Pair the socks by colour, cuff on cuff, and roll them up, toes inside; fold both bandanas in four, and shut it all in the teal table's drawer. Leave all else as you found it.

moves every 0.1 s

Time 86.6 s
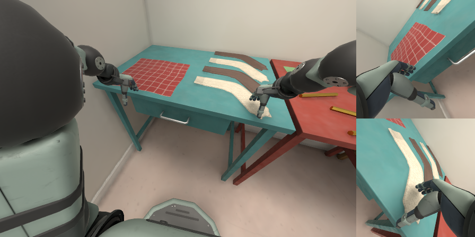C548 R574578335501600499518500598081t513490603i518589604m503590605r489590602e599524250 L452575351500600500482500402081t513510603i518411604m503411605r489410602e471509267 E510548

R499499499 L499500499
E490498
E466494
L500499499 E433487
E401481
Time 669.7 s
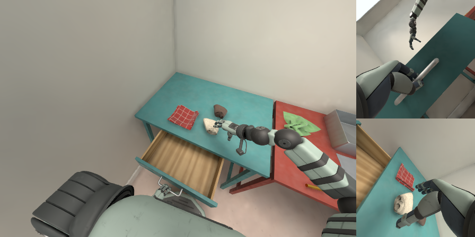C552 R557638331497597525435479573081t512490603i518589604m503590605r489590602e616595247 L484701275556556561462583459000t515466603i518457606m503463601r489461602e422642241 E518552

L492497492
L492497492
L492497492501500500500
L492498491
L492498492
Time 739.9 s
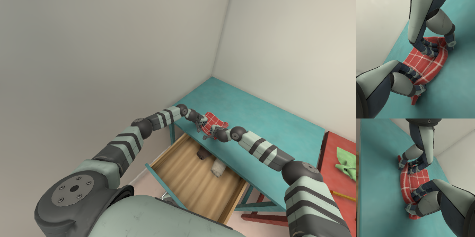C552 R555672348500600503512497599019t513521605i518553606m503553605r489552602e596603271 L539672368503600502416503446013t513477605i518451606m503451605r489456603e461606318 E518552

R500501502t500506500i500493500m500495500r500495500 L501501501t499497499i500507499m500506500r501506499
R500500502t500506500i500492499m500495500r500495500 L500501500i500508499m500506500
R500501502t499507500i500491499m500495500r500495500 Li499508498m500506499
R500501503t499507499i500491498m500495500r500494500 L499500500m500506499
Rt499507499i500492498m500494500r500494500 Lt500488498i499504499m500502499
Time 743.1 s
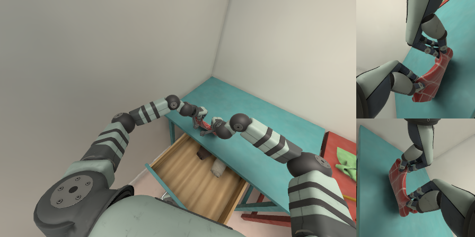C552 R550644343510599513512486598000t514529605i522540605m503542606r489539603e596594274 L534644361512599512417517446000t513472605i514459605m504460605r490461602e443601320 E518552

R491483488e495486509 L491482488e491497500
R489483486e494481510 L489483487
R488483485t501522492e493474511 L489484486
R488483485e493463511 L488484486
R489484485e492457510 L489484486
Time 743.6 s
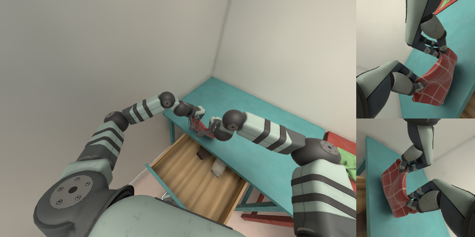C552 R545636337510599513511486598000t514529605i522540605m503542606r489539603e593581279 L529636355513598512417517447000t513472605i514459605m504460605r490461602e437599320 E518552

R489483485500500500500e490457507 L489484485
R490483484e488460505 L489484485
R489490484e487469504 L489490486
R489500485499500501500e487480504 L489500485499500501500
R488508485498500501500e489488504 L488508485498500502500
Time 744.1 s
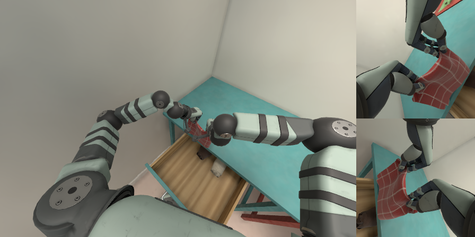C552 R539631329509599513512486598000t514529605i522541605m503542606r489539603e586562283 L523631346512599511417516446000t513472605i514459605m504460605r490461602e432596320 E518552

R488510485498500501500e486490505 L489510486498500502500
R488510484498500502500e486489504 L488510485498500502500
R488509484e486490504 L488509484498500502500
R488509484499500501500e483491505 L488509484
R488509484498499502500e482492504 L489509485499500502500
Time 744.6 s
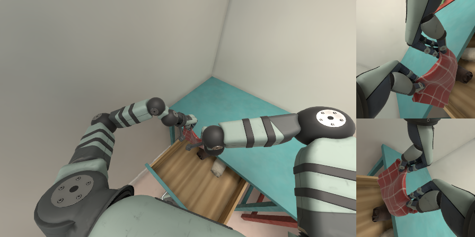C552 R532636321506599509512490599000t514529605i522541605m503542606r489539603e577556285 L516636338509599508417512446000t513472605i514459605m504460605r490461602e426598318 E518552

R491512487e486493503 L491513488498500502500
R496517493499500501500e490498503 L496517494
R499522497499500501500e490504504 L500521497499500501500
R500523498499500501500e494507504 L501522499499500501500
R500522498499500501500 L500522498499500501500
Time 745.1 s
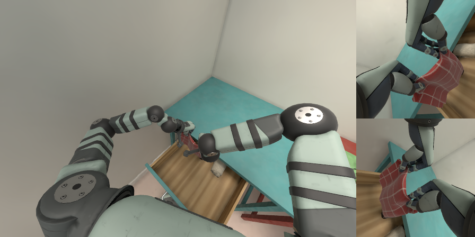C552 R530647318504600507512493599000t514529605i522540605m503542606r489539603e570555287 L514647336507600505417509445000t513472605i514459605m504460605r490461602e424603315 E518552

R500522498499500501500 L500522497499500501500
R500522497499500501500 L500521498499500501500
R500522497499500502500 L500521498499500501500
R500522498 L500521498499500501500e501512494
R500522498499500501500 L500521498499500501500e501512494
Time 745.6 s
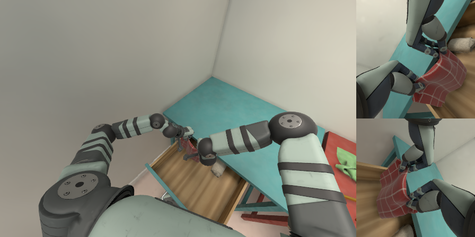C552 R529660318502600505512495599000t514529605i522540605m503542606r489539603e570564289 L514659335504600503417505445000t513472605i514459605m504460605r490461602e423608312 E518552

R500522498 L500521498499500501500e501510494
R500521498499500501500 L500522498499500501500e502509494
R500516498 L501516498
R501507498 L501507498
hold
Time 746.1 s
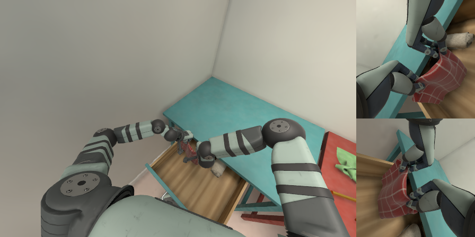C552 R529668317501600504513496599000t514529605i522540605m503542606r489539603e570572290 L514668335503600502416504445000t513472605i514459605m504460605r490461602e423613309 E518552

R500499498
hold
L500499499
hold
hold
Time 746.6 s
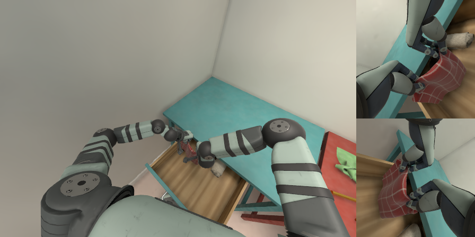C552 R529668317501600504513496599000t514529605i522540605m503542606r489539603e570572290 L514668335503600502416504445000t513472605i514459605m504460605r490461602e423613309 E518552

L501498499
hold
hold
hold
hold
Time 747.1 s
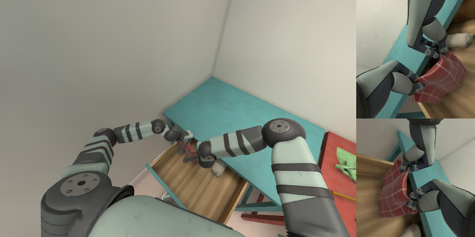C552 R529668317501600504513496599000t514529605i522540605m503542606r489539603e570572290 L514668335503600502416504445000t513472605i514459605m504460605r490461602e423612309 E518552

hold
hold
hold
hold
hold
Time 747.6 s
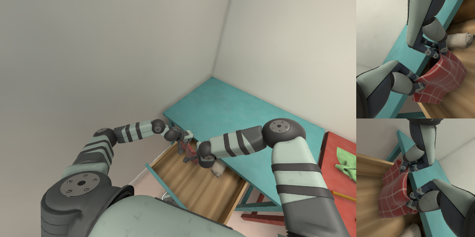C552 R529668317501600504513496599000t514529605i522540605m503542606r489539603e570572290 L514668335503600502416504445000t513472605i514459605m504460605r490461602e423612309 E518552

hold
hold
R501505497500499501500 L501505497499500501500
R502510496499499502500 L502510496
R502512496 L502512496499500501500
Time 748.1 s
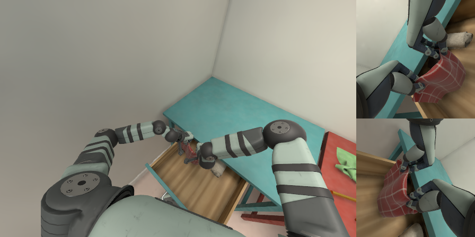C552 R530671316499600503512498599000t514529605i522540605m503543606r489539603e572573290 L514671334502600501416503445000t513472605i514459605m504460605r490461602e424613309 E518552

R501512496499500501500 L501512495499500501500
R495511492498500502500e502511500 L496511491498500502500
R490510487498500502500e499513501 L490510488498500503500
R488509485498500502500 L488509486498500503500
R487509484497500503500 L487509485497500502500e492504494
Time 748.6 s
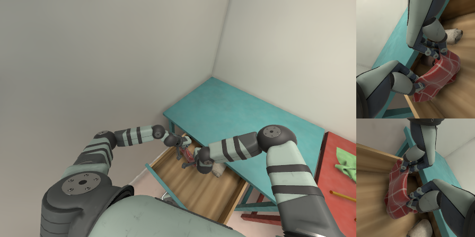C552 R526677312496600499512501599000t514529605i522540605m503543606r489539603e571579290 L511677330498600498416497445000t513471605i514459605m504460605r490461602e423615307 E518552

R487509484497500503500 L487509484497500502500
R488509485497500503500 L488509485498500503500
R489511486498500503500 L489511487498500503500
R489514488498500503500 L489514488497500503500
R489515488497500503500 L489515488497500503500
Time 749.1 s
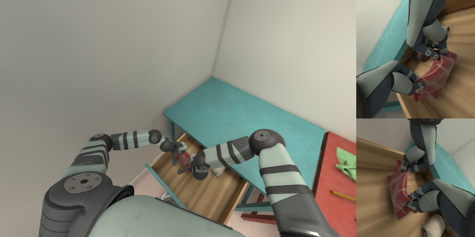C552 R519683304491599494512507599000t514529605i522540605m503543606r489539603e568585290 L504682322494600492417491446000t513471605i514459605m504460605r490461602e419616304 E518552

R490515488497500502500 L489515488497500503500
R490514488498500502500 L490514489498500502500e496505493
R490514488498500503500 L490514489498500502500e496506492
R490515488497500503500 L490514488497500503500
R489515488497500503500 L490514488497500503500
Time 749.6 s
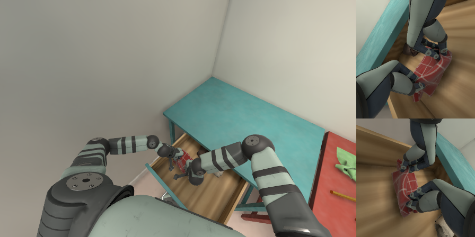C552 R513692298485598488512513598000t514529605i522540605m503543606r489539603e564592289 L497692315488598487417483446000t513471605i514459605m504460605r490461602e416618301 E518552

R489514488498500503500 L490514488498500503500
R490514488498500502500 L490515488498500502500
R491514490498500502500 L491514490498500502500
R492512491498499502500 L492512491498500502500
R493512491498500503500 L494511491498500502500
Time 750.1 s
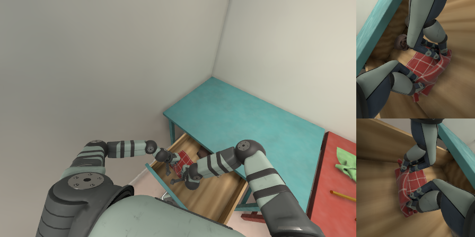C552 R507700292481597484510518598000t514529605i522540605m503543606r489539603e561599288 L492699310484597483418477447000t513471605i514459605m504460605r490462602e415619299 E518552

R493511492498500503500 L494511492498500502500
R493512491498500502500 L493512491498500502500
R493511491498500502500 L493512491498500502500e500505494
R493511491498500502500 L493511492498500502500e500506494
R494511492498500502500 L494511492498500502500
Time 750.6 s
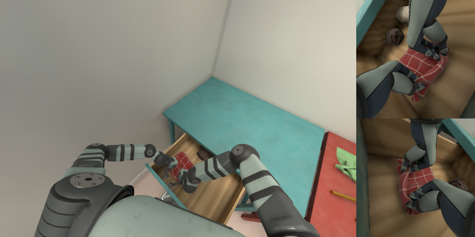C552 R503706288478596481510522597000t514529605i522540605m503543606r489539603e558604286 L488705306481596479419472448000t513471605i514459605m504460605r490462602e414621296 E518552

R496507495 L497506495
L499502498
hold
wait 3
R501500499
R502500499
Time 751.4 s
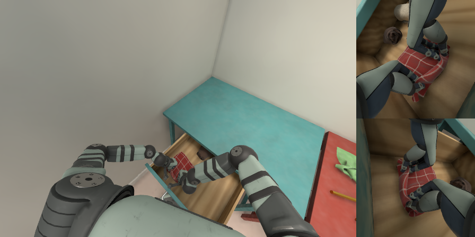C552 R502707287477595480510523597000t514529605i522540605m503543606r489539603e557605286 L487707305480596478419471448000t513471605i514459605m504460605r490462602e414622296 E518552

hold
hold
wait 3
R498498496503500498500 L498497497502500498500
R495497494505500495500 L496496494504500496500
R493496492505500494500 L495495492505500495500
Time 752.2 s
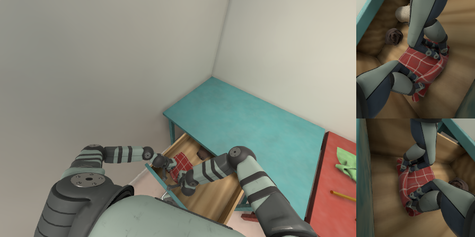C552 R501707286480597483510519598000t514529605i522540605m503543606r489539603e555607285 L486706304483597481418475448000t513471605i514459605m504460605r490462602e411621294 E518552

R494496493506500495500 L494495492506500494500
R494496493506500495500 L494496493506500494500
R495496494505500495500 L495496494505500495500
R497497496503500497500 L498497496503500497500
hold
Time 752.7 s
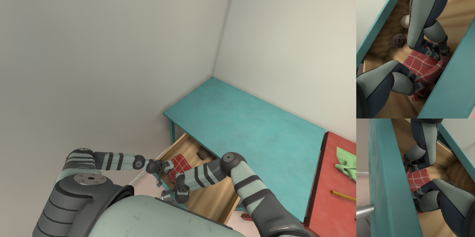C552 R499705284489599492511509599000t514529605i522540605m503543606r489539603e551613282 L484705302491599490417487446000t513471605i514459605m504460605r490462602e404618289 E518552

L501499499
hold
Re504504497
Re514512492
Re523518487
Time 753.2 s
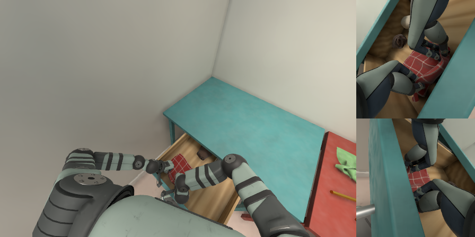C552 R499705284489599492511509599000t514529605i522540605m503543606r489539603e554615281 L484705302491599490417488446000t513471605i514459605m504460605r490462602e404618289 E518552

Re526519484
Re524518482
R501500499501500500500e521516482
Re519514483
Re516512484
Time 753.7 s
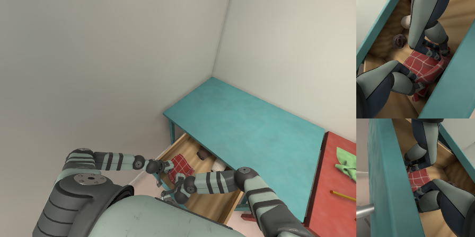C552 R499705284489599492512509599000t514529605i522540605m503543606r489539603e566625271 L483705302491599490417488446000t513471605i514459605m504460605r490462602e404618289 E518552

Re514511485
Re512510485
R501500500e510509485
Re508509486
Re505509487
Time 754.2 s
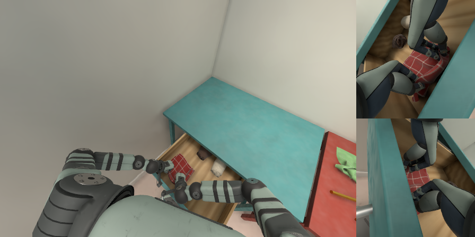C552 R499705284489599492512509599000t514529605i522540605m503543606r489539603e572631262 L483705302491599490417488446000t513471605i514459605m504460605r490462602e404618289 E518552

R500499497t500515494i495496498m500499498r500505500 L499499498t501487496i502506498m500499499r499495501
R500499496t499499498i497509501m500512500r499516501 L497499498t500502499i503492501m500487500r499487501
R500499496t499487499i498522501m500518500r499520500 L496499497t499513500i502483501m500478501r499479501
R500499495t500484500i499523501m500520500r500518500 L497499497t499516500i502477500m500482500r499479500
R500498495t500485500i499519499r501510499 L497499496t499514500i501480499m500485500r501486499
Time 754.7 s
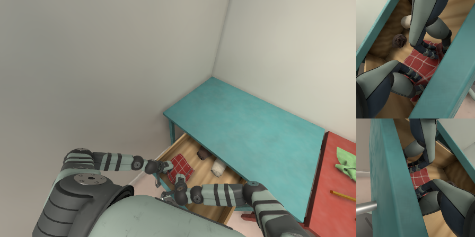C552 R499705282489599492512509599024t513521605i519556607m503558606r488557603e572632261 L482704301491599490417488446023t513480605i517447607m503442606r489443603e403617289 E518552

R500498495t500493500r501508499 L497498496t500507500i501488499m500493500r501492499
R500493496i499503499 L498493497t500502500i500496500m500496500
R500487497 L499487498
R501484498 L499484499
R501483498 L500483500
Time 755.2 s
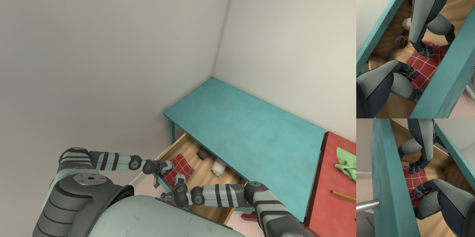C552 R499700281489599492512509599038t512514604i518564605m503565605r489565602e574632260 L481700300491599490417488446039t513486605i517435606m503435605r490435602e401614289 E518552

R509481497501501499500 L501480503501500499500e495492500
R518479497502502498500 L503478508502500498500
R522478497502503497500 L504478510502500499500
R523477498502503497500 L505477511502500499500
R523477498501503498500 L505477511502500498500
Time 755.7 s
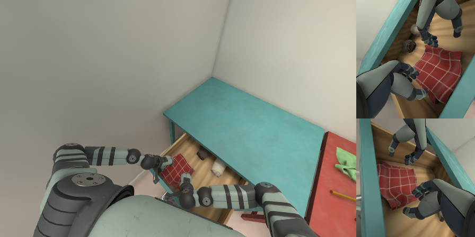C552 R507689280492600495516506599038t512514605i518564605m503565605r489565602e582629259 L482688305494600493416491446039t513486605i517435606m503435605r490435602e398610291 E518552

R523477497501503497500 L504477511503500498500
R523478497502503497500e518490498 L504477510503500498500
R523477497502503497500 L505477510502500498500
R524477498502503497500 L505477511502500498500
R523477498502503497500 L505477511502499499500e500495505
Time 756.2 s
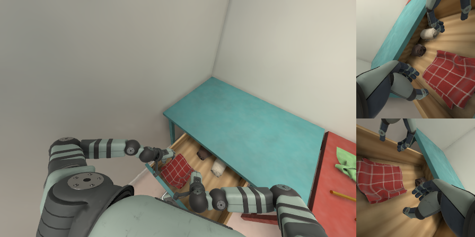C552 R520676279497600498522502598038t512514605i518564605m503565605r489565602e593623256 L485676311498600497416497446039t513486605i517435606m503435605r490435602e398604294 E518552

R523477497502503497500 L505477511502499499500
R522479497501503498500 L504479510502500498500
R514486498501502499500 L502486507
L501495501
hold
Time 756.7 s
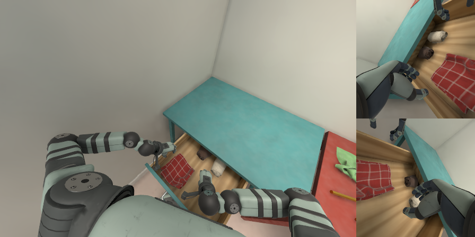C552 R529667279500600500526500597038t512514605i518564605m503565605r489565602e599620254 L487667316500600500417500445039t513486605i517435606m503435605r490435602e397601296 E518552

hold
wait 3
L501500499
hold
hold
E499499
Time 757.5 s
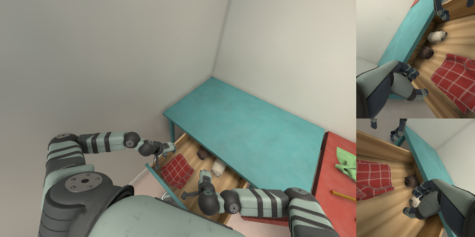C552 R529668279500600500526500597038t512514605i518564605m503565605r489565602e599620254 L487667316500600500417500445039t513486605i517435606m503435605r490435602e398602296 E518552

E488498
E466494
E437489
E407484
E380479
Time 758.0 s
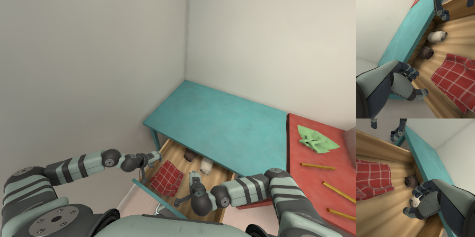C550 R517668284500600500503500600038t512514605i518564605m503565605r489565602e591620275 L468668311500600500431500427039t513486605i517435606m503435605r490435602e386602271 E505550

E359476
E345473
E339472
E341473
E351475
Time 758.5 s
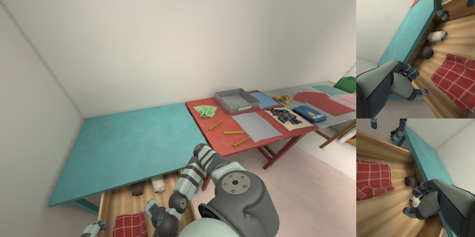C541 R469671276500600500423500564038t512514605i518564605m503565605r489565602e521624329 L417671254500600500515500401039t513486605i517435606m503435605r490435602e398605165 E453541

E369478
E394482
E425487
E457492
hold
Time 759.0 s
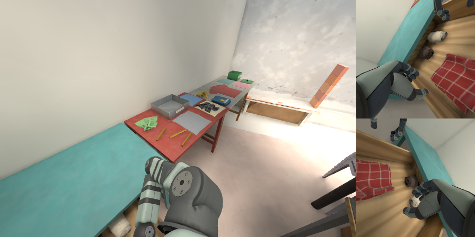C536 R451673256500600500402500522038t512514605i518564605m503565605r489565602e473625327 L415673212500600500558500419039t513486605i517435606m503435605r490435602e439607124 E426536

hold
hold
hold
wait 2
R488496510501498502500t500499500i500502500m500501500r500502500 L495492499501498502500t500501500i500499500m500499500r500499500
R475492520501495505500t500497500i500504500m500503500r500503500 L489485498503496503500t500503500i500497500m500497500r500496500
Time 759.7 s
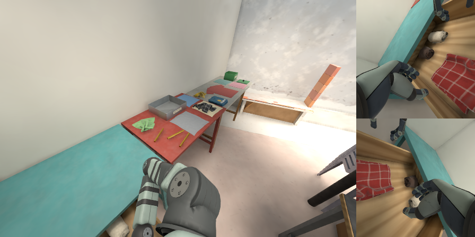C536 R448673257499600501402498519039t512514605i518565605m503565605r489565602e473624328 L415672211499600501560501420039t513486605i517435606m503435605r490435602e440607123 E425536

R471491523500494506500r500503500 L487483498503495503500
R471491522500494506500i500502500 L487483498503495503500
R471491523501494506500 L487483497504495503500m500499500
R472491522501495506500 L487483497504495503500
R476492518500496505500 L489485497503496503500
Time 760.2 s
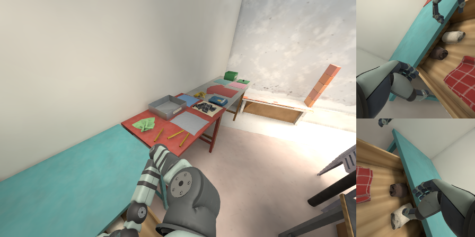C536 R432668268488599501401488508044t512511605i518568605m503568605r489568602e480615339 L407663210493600507567510427044t512489605i517432606m503432605r489431602e441602120 E425536

R480493515500496504500e535519503 L490488498502496502500
R483494514500496504500e539527496 L492490499502497502500
R488493512500497503500e536527491 L494491499501497502500
R494491512500497501500e528524489 L496493500
R498490512500497500500e518519489 L497495501
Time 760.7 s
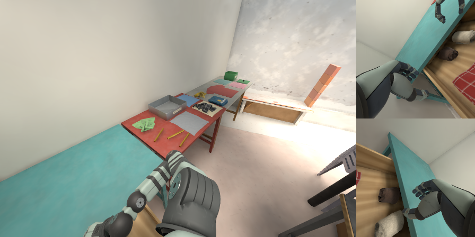C536 R423665275483598500402483501044t512511605i518568605m503568605r489568602e498627337 L402657209490599509571514431044t512489605i517432606m503432605r489431602e441600120 E425536

R499491513500498500500e508511492 L497495501501499500500
R499490512500498500500e497500500 L496494501501498501500
R498485516500496500500e489484512 L495492501500498501500
R498481522501494500500e488468523 L493490501500498501500
R497480525501493500500e494460527 L492488502501498501500
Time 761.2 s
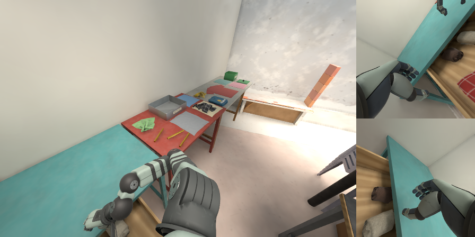C536 R422657284482598499402482494044t512511605i518568605m503568605r489568602e497623341 L399654210488599510573516433044t512489605i517432606m503432605r489431602e439599121 E425536

R497480524500493500500e502460524 L493488502501497501500
R497479523500493500500e506460521 L492488501
R498481521500494500500e507465515 L493489501500498501500
R499488512e505481509
L500498500
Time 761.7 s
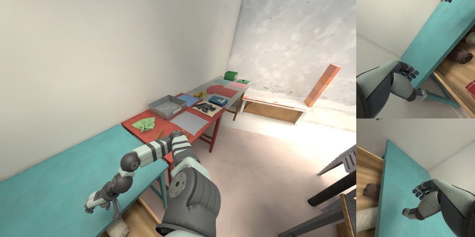C536 R420648294483598497403482483044t512511605i518568605m503568605r489568602e500604350 L395648211487599511575517436044t512489605i517432606m503432605r489431602e436598122 E425536

hold
hold
R501500500
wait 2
L501499499
hold
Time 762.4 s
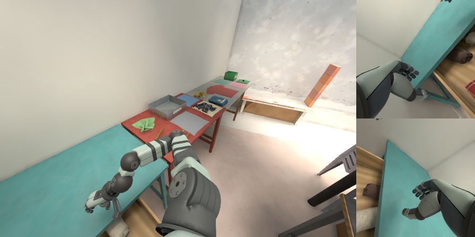C536 R420648295483598497403483483044t512511605i518568605m503568605r489568602e500604350 L395648210487599511575517436044t512489605i517432606m503432605r489431602e437597122 E425536

hold
hold
B499498499
B497491496
B494482492
B490473488
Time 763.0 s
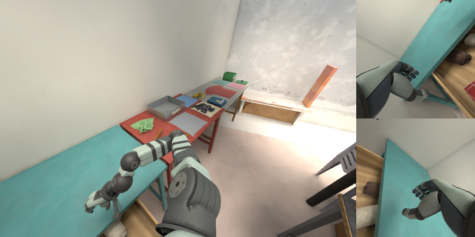C536 R421648295483599498403483483044t512511605i518568605m503568605r489568602e501604352 L395649211487599511575517436044t512489605i517432606m503432605r489431602e438597124 E425536

L503498504 B487465484
B484458480
B482453478
B480447476
B478443474
